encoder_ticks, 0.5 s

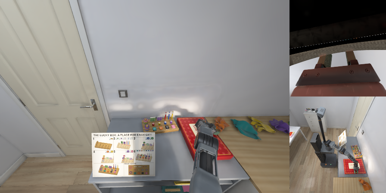R joints 29 84 38 -76 49 -72, 609 -465 80, 5 -86 -50, 100 6 0, 40. Torso joints 578. Base. Camera 30 167 808, 85 1 -53, 1 -100 0
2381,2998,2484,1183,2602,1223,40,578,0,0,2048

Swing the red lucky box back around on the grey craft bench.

2382,3004,2473,1179,2591,1214,56,578,0,0,2048
